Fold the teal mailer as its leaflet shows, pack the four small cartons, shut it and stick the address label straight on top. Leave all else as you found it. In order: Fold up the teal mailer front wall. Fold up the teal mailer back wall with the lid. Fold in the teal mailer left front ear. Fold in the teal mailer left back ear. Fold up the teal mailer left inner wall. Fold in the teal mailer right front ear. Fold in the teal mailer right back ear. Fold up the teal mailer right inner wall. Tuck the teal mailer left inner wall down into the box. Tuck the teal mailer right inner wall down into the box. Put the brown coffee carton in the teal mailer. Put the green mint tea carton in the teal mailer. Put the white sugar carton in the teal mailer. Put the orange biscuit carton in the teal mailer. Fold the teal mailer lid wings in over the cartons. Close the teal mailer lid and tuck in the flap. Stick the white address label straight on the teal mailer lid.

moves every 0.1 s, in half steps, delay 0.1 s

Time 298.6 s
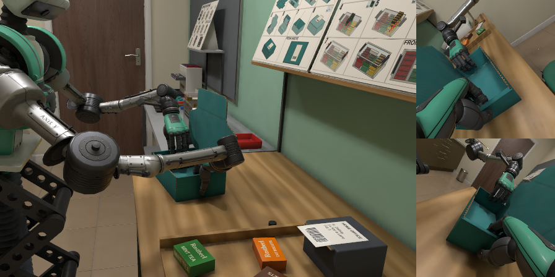C516 R498606489488596525467473591020t515534626i522568627m503570625r486571624l467572612e447559410 L472598540501600500460500592004t514463623i518444626m503444625r486444621l473442609e388570587

Rl503489499
Rt502517495r500497499
R505500495509504505500i500497499
R505498493517504508500t502518495m500492497
R507496493523504511500r500498500
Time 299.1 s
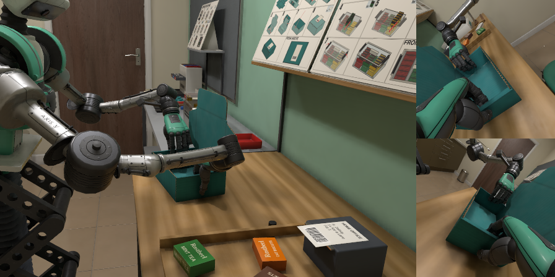C516 R497606489487596526467471590020t515533626i522567627m503568625r486570624l467569612e447559410 L472598540501600500460501592004t514463623i518444626m503444625r486444621l473442609e388570587

R507494493523506511500
R507494495517506508500
Ri500497500r500498500
Ri500497500r500497500
Rt501520494i500496500r500496500l500491499
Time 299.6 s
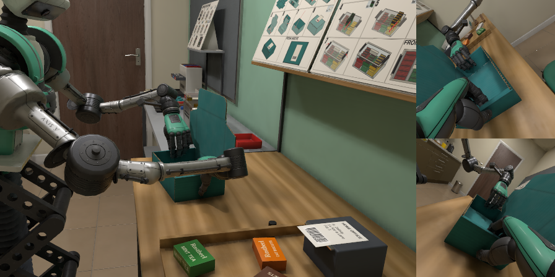C516 R497605488480591537468458585020t516531627i522566627m503567625r486569624l469569612e446561412 L473598540501600500460501592004t513463623i518444626m503443625r486443621l473442609e389570587

Rt499514495i499495498m501493500r501495498l501503499
Rt498517494i499487496m501491498r501489497l501492499
Rt498521493
Rt498528490i500488497
Rt498528491l501494499
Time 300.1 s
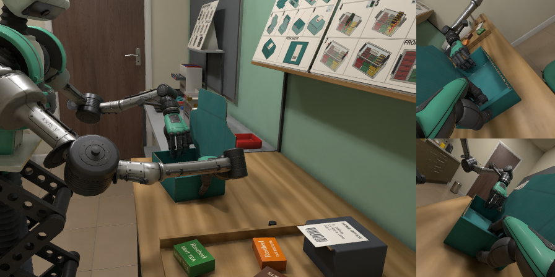C516 R497605489480590538469458585019t515530626i522563626m503565626r486566624l469568612e446561412 L473598540501600500460501592004t513462623i518444626m503443625r486443621l473442609e389570587

hold
hold
Rl501493499
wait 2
Rt495498499i500508500m500507499r500509500l499508500
Ri499506500m500506499l499511499
Rt495496499i499506499m501506498r501509500l499512499
Ri499507499m501507499r500510500l501511498
Rt499500500i500508499m501508499r499505500l499502500
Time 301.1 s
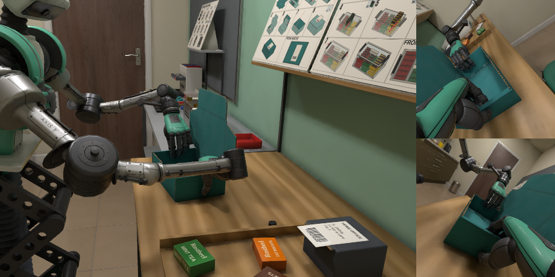C516 R498605488481590539471457585029t511528625i521571626m504573625r486576624l469580611e446561411 L473598540501600500460501592004t513462623i518444626m503443625r486443621l473442609e389570587

Rt499502500i502511500m499510500r499501500l499498501
Ri503508501m498510502r499497500l498496501
Rt500502500i502501501m498503502r500494500
Ri500496501m499496501r500491500l499501500
Ri499494500m500493500r500491500l499499501
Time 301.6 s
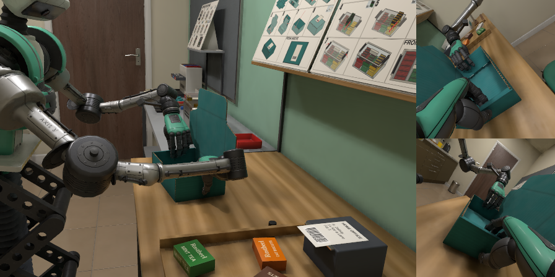C516 R498605488481590539471456585039t510529625i524582627m502585626r485579624l468580611e446561411 L473598540501600500460501592004t513462623i518444626m503443625r486443621l473442609e389570587

Ri499496500r500490500l499500501
Rm501497500l499500500
Rr501495499
R500502502492500497500r501500498l499504499
R498506502481502492500r502505498e504486484
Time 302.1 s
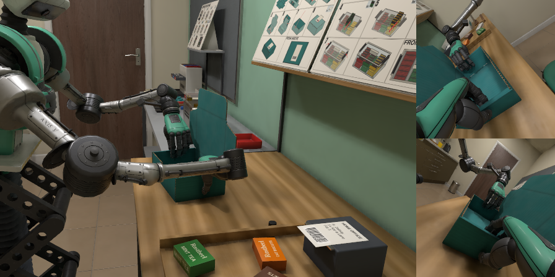C516 R498605488481590539471457585033t510530625i523577627m503578626r485572625l467580612e446561411 L473598540501600500460501592004t513462623i518444626m503443625r486443621l473442609e389570587

R494508503473502489500t502500501r502506498l499505499
R493508505471500487500t501500500r501508499l499504499 Lt502474489m501508496l500501500
R493508507471500487500r500506501l499501500
R495506507471500487500t499500500r498501502l500499500
R493508507473500489500t499500500i500499500m499499499r498496502 Li502520491l503501500
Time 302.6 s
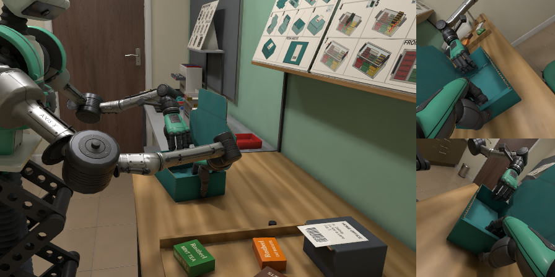C516 R497607489492598517468481593033t511530626i523577627m503579626r487583623l465585611e447558408 L473598540501600500460501592004t513463623i518444626m503443625r486443621l473443609e389570587

R493508507473500489500l501497501
R495506505481500492500i500498501r500496500
R498502504491500495500m500499500r501497499 Lt502474488i503521490l499500500
Rt501501500i500499500m500500501r501496499
Rt503501500i500500499r501495499l500501500
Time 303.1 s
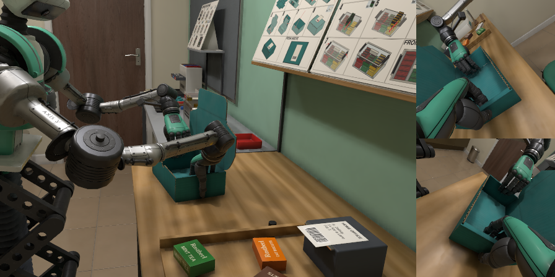C516 R496608489499600501467499594033t510529626i523576628m502578625r485578624l466582611e449556409 L473598540501600500460500592004t513463623i518444626m503444625r486443621l475443609e389570587

R500500500t505503500i500503499r501495499 Lt503474488i501518492l499500500
Rt506504499i500502499r500495500
Rt506505499i500501500m501500500 Lt502474488i499517493l502501499
R498500500t506504498i500499500r499498501 Li497513495m501508496l499501500
Rt505504498r499501501 Ll502500499
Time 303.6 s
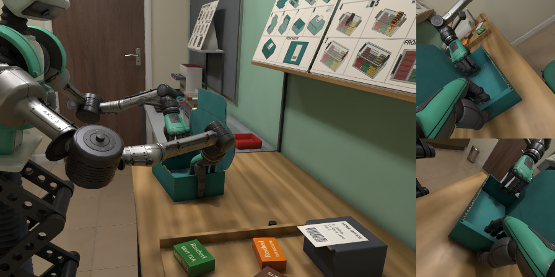C516 R496608489499600501467499594032t516531626i523578627m503578626r486575624l466583611e449556409 L473598540501600500460500592004t514463623i522444626m503444625r486443621l475443609e389570587

Rr498503501 Li499516493l501499500
Rt503505499r499504500
hold
Rt500501501i498499499m501498500r503503498l501503499 Li498515494l497499500
Rt501517497i499491500m500493501r503487498
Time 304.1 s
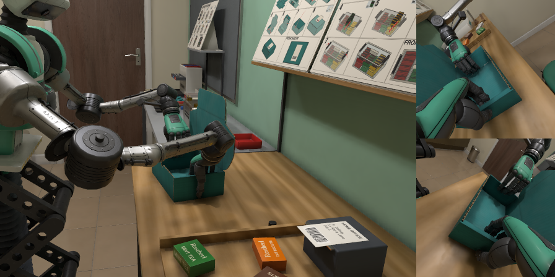C516 R496608489499600501467499594032t519531625i523577627m503578626r484579625l466583611e449556409 L473598540501600500460500592004t514462623i522444626m504443625r486443621l476442609e388570587

Rt501518497i500487498m500488497r501487498l500488502
Ri502487498r500487498l500488502
Ri501487497r500487497l500488501
Ri501487497m500496498r500487497l502491500
Ri499488497m500497499r500488497l502492500
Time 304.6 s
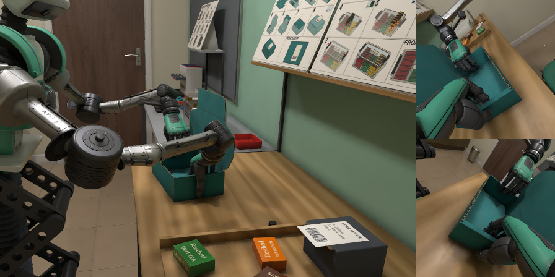C516 R496608489499600501466499594022t518532627i524568626m503570624r485570623l468570613e449555409 L472598540501600500460500592004t514462623i522444626m504443625r486443621l473441609e388570587

Rt502518495i499491497m501500500r501488496l504490499
Ri499493498m500496499l505489499 Lt503474488
hold
Ri499494498
Ri499493498l503493499
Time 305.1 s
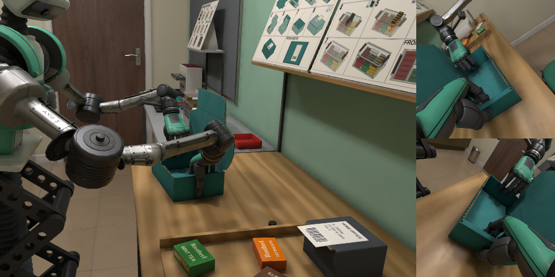C516 R496608489499600501466499594017t519532627i524563624m503566623r485565622l470563613e449555409 L472598540501600500460500592004t514462623i522444626m504443625r486443621l473441609e388570587

Ri499492498r501494498
Ri499492498r501493498
Rt501519495i499492497r501493497
Rr501492497
hold
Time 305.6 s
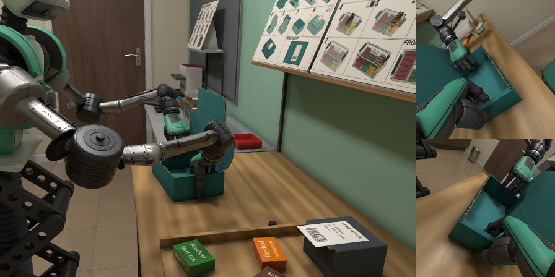C516 R496608489499600501466499594016t519532627i524561624m503565623r485563621l470562613e449555409 L472598540501600500460500592004t514462623i522444626m504443625r486443621l473441609e388570587

hold
hold
hold
R500500500506502503500 Lt504474488r501504498
R502500498509502505500
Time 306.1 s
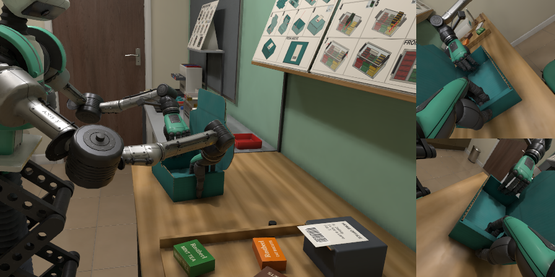C516 R496608489499600501466499594014t519533627i524560623m503565623r485562621l470561613e449555409 L472598540501600500460500592004t514462623i522444626m504443625r486443621l473441609e388570587

R502500496511502505500
R502498496512502503500
R502498496512502503500
R502498498511502505500
R504498498511502505500
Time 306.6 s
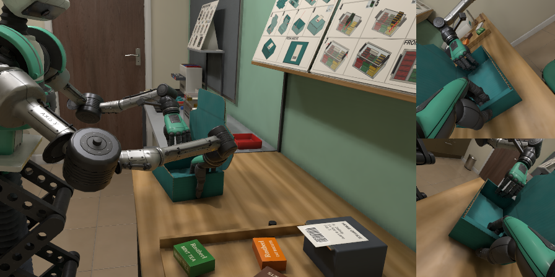C516 R496608488494599510466489593013t519534626i524559623m503565623r485561621l470561613e448557408 L472598540501600500460500592004t515462623i522444626m504443625r487443621l473441609e388570587

R504498498514504504500
R504498496514504504500
R504496496511504505500i499494498r501494497
R504498496i499493497r501493497
R504498496506504501500i499492497r501492497l500495499
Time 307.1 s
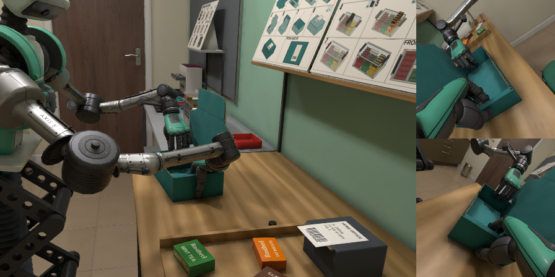C516 R496608488490598517466481592013t520533627i524558623m503565623r485560620l471562613e447558408 L473598540501600500460500592004t515462623i522444626m504443625r487443621l473441609e389570587

Rt500519495
Rr502492497
hold
hold
Rt496510496i496489495m501492500r504489495l500499499
Rt494510495m501489495l501498499
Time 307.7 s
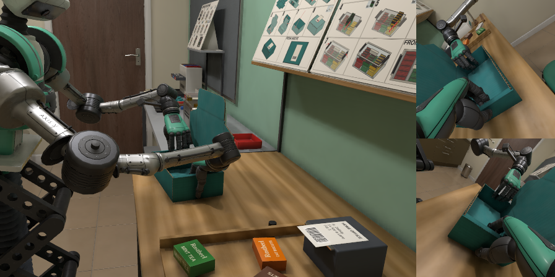C516 R496608488490598518466480592012t520533627i525556622m503565623r485558620l472560612e447558408 L473598540501600500461500592004t515462623i522444626m504443625r487443621l473441609e389570587

Rt493510495m501489495
Rt494517492m501489493 Lt504475489i498516493
Rt496526489i499492496m501490494
Rt497530486m500490493l500498499
Rt497528488m500490493r500493496l501498499
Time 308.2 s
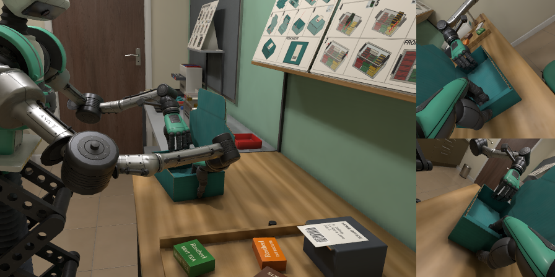C516 R496608488490598519467479592006t516532625i522552621m505554619r488555619l472559611e447559408 L473598540501600500461501592004t515462623i521444626m504443625r487443621l473441609e389570587

Li499517493
hold
hold
R498498496489506495500t498514495i500496498m500495497r501496498l501499500
R496498498475508489500t500499500i500499500m499500500r501500500l499500500
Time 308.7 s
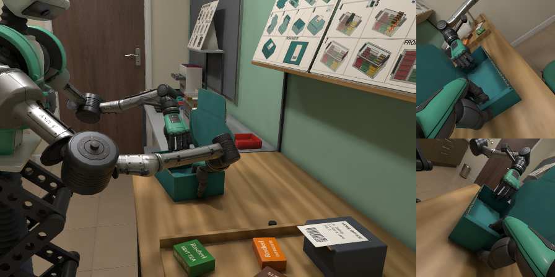C516 R496608488490598519467479592006t516533624i522553621m505554618r487555619l472559611e447559408 L473598540501600500461501592004t515462623i521444626m504443625r487443621l473441609e389570587

R496500498471506487500i500501500m500501500r500501500l500501500
R498502498475504489500t500498500i500502500m500501500r500501500l500502500
R500502496485502492500t500498500i500502500m500502500r499502500l501503500
hold
hold
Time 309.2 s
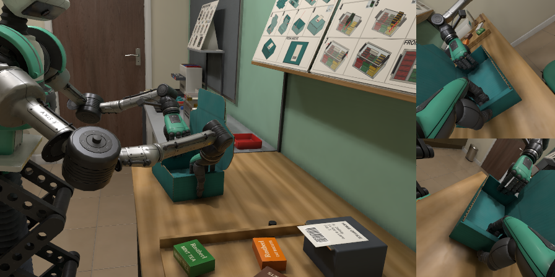C516 R496608488499600501469499595010t515531624i522555621m504557619r487558619l472560611e448556407 L473598540501600500461501592004t514462623i521444626m504443625r487443621l473441609e389570587

hold
hold
Ri500506500m500506499r500507500l500505499
Ri498506500m501507500r501507500
Ri498506500m501507500r502507500l500505499
Ri499507501m501507503r501504501l500502499
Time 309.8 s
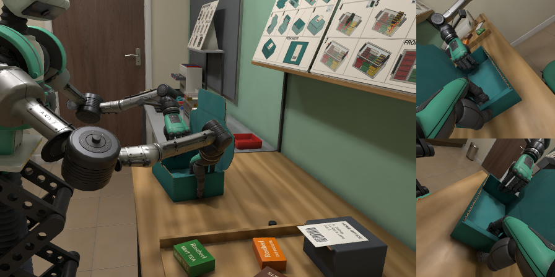C516 R496608487500600500469500595017t515530624i522560622m504563619r487564619l472565610e448556407 L473598540501600500461500592004t515462623i521444626m504443625r487443621l473441609e389570587

Ri500504502m500500503r500500502
Ri500499502m500496502
Rm499495502r499498501
Ri500498501m500498502r500498500
Ri500501502r500499500
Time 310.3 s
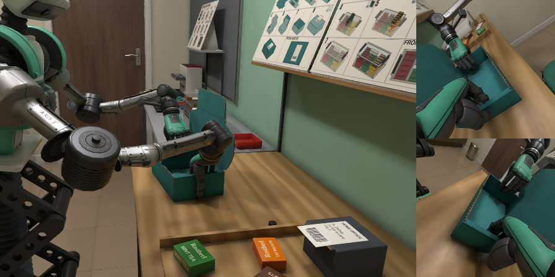C516 R496608487500600500469500595019t515529624i521564624m504564622r488566621l472567609e448556407 L473598540501600500461500592004t515462623i521444626m504443625r487443621l473441609e389570587

Ri500502501m500501502
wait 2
R498466502e507482493
R498430502e512470487
R498406500
R496412498
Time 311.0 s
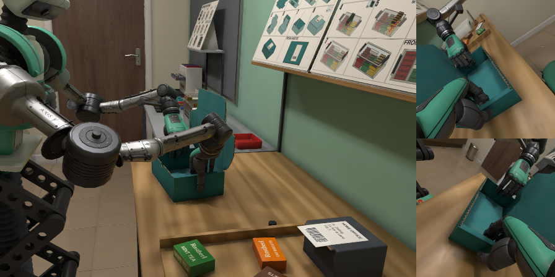C516 R496601487500600500469500595020t515529624i521565625m504564625r488565621l472567609e449552405 L473598540501600500461500592004t515462623i521444626m504443625r487443621l473441609e388570587

R498442500
R498478500
hold
hold
R501502492500494502500
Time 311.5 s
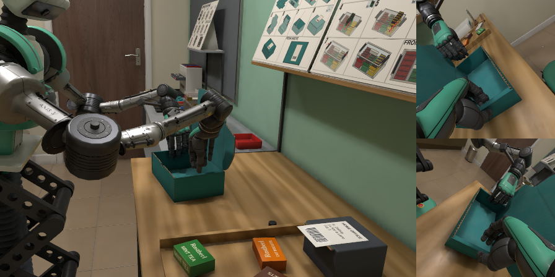C516 R495589487500600500469500595020t515529624i521565625m504564625r488565621l472567609e450549404 L473598540501600500461500592004t515462623i521444626m504443625r487443621l473441609e389570587

R500504484500488502500
R500504480500486500500
R498506480500486500500
R499510488
R500516496
